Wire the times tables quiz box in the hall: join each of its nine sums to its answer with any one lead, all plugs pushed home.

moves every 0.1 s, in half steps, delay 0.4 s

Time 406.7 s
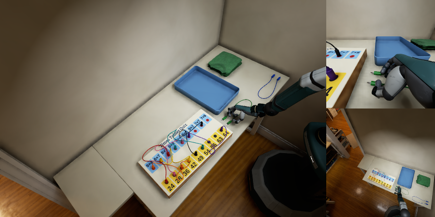C552 R580764427442577474459500591012t517528607i518566607m506543575e661645399

R498510506
R500510504i500495500
Ri501495500
Ri500495500
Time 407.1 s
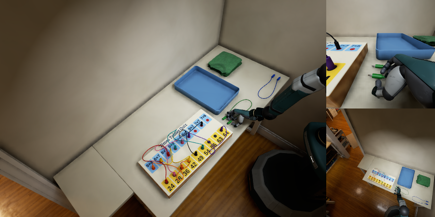C552 R579770427442577473458500591012t518528607i518566607m506543574e654649402

Rt499502500
Rt499503500i500501500
Rt499502499i500497499
R500508498t500509496i502491496m500500498
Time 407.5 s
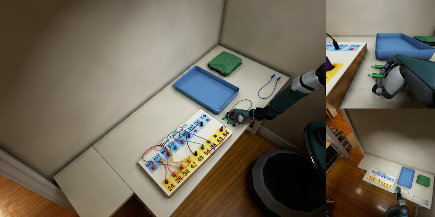C552 R579770427441577474459499591005t519532606i518561608m506543574e653650402

R500498500t501515492i503485492m500500497
R500488498t501517490i503483490m500500497
R500470498t501516491i503486492m500500497
R500460500t500511494i502490495m500500497
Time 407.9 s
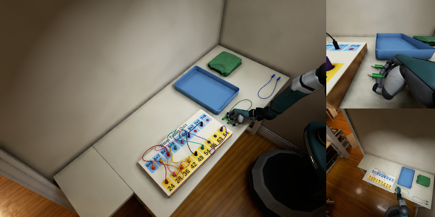C552 R579770427441577474459499591003t519534606i518559607m506543574e653650402

R500464500t499507496i501493497m500500497
R500476500m500500497
R500488500m500500497
Rm500500497
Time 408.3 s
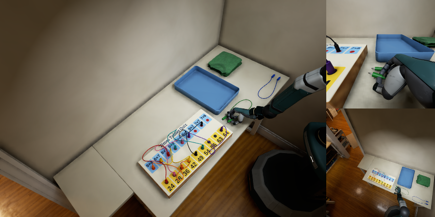C552 R579766427442577474459500591000t519535606i519557607m506543570e656648401

hold
Rm500501497
R500498500
R500496500
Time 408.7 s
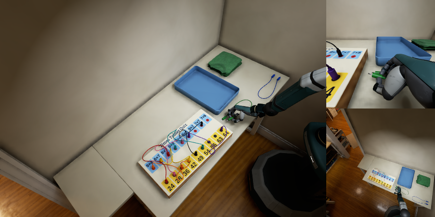C552 R579761427442577474459500591001t519534606i519557607m506543566e661645399

R500494500
R500490500
R500482500498502502500
R500472500
R500464502500502504500
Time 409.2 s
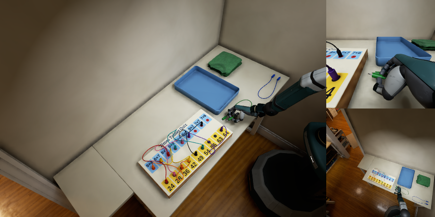C552 R579761427442577474459500591001t518534606i519557607m506544563e661645398

R500456502500502506500
R502450502500504508500
R500444502497506514500
R498438504497508518500
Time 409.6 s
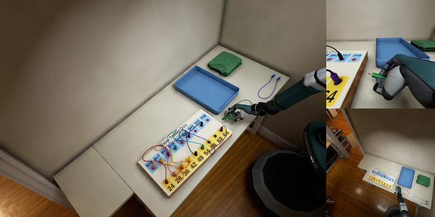C552 R579757427441576474459500591001t518534606i519557607m506544563e665643397

R498434504497508520500
R498430506495508524500
R496426506495510528500
R496422506494510534500
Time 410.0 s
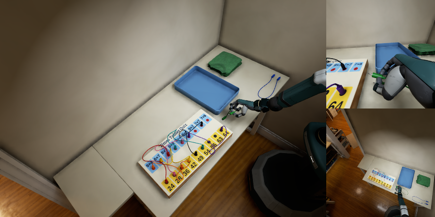C552 R579746428435572475462498593001t518534606i519557607m506544563e673640393

R498420506494510538500
R498420506494508542500t501508496m500501499
R500420506494508544500t501510494i502491495
R500420508492506546500t501512493i502489494
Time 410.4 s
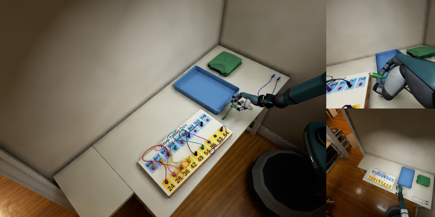C552 R578730429422558478469495595001t518534606i519557607m506544563e682638389

R500420508490504546500t501514492i502488493
R500418506490502546500t501515491i503486492
R500416506490500546500t502517490i503485491
R500416508490498544500
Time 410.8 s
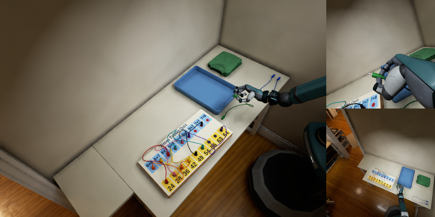C552 R577711431407531481478491597002t519534606i519557607m506545562e688637386

R500412508490496540500t502518489i503484490
R502408506492496536500
R504404504492496532500
R504402504495496530500
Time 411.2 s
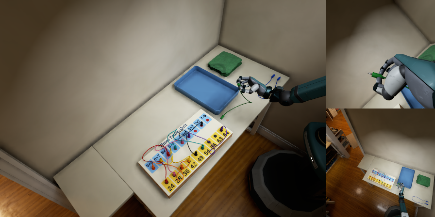C552 R577692432402497482482492598001t519535606i519556607m506545562e689637385

R510400508495496526500
R513398515495498522500
R521402519495500518500t501516491i503485492
R525408525495502516500t501518489i503484490
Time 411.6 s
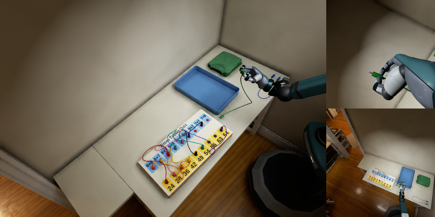C552 R577671433407469480481493598001t519535606i519556607m506545562e692637384

R529418529497504516500
R531430532499506512500t501516491i503485491
R530444534500508510500i502486491
R532456534500508508500t501512494i502490494
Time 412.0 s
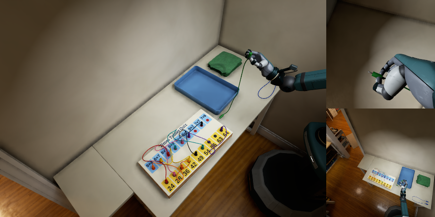C552 R580648435414453480481493598001t519535606i519556607m506545562e699637381

R532468534500508506500t500508496i501493496
R532478534500510506500
R532490534500510504500i498492495
R531498532500510502500
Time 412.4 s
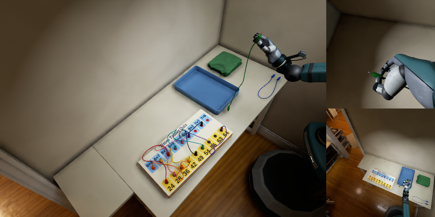C552 R587632442418445484485493599001t519535606i519556607m506545562e703637377

R532506532500510502500
R531514532500510502500
R527520525500508502500
R523524521500506500500
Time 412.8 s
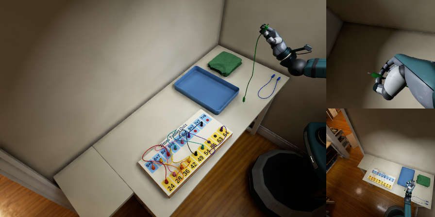C552 R593627449419442489492492599002t519534607i519556607m506545562e704638375

R517524515498506498500
R512522509
R506518504496502498500
R502516502
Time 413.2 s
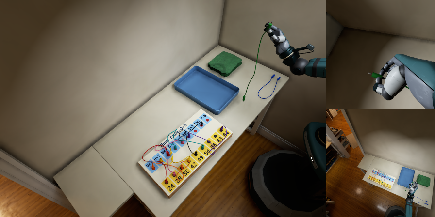C552 R600630455419441494499492600002t519534607i519556607m506545562e704638374

R500510500498500498500
R498506500
R500502500
hold
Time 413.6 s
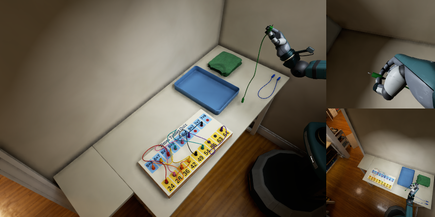C552 R602634457418442497501494600002t519534607i519556607m506545562e704638374

hold
hold
hold
hold
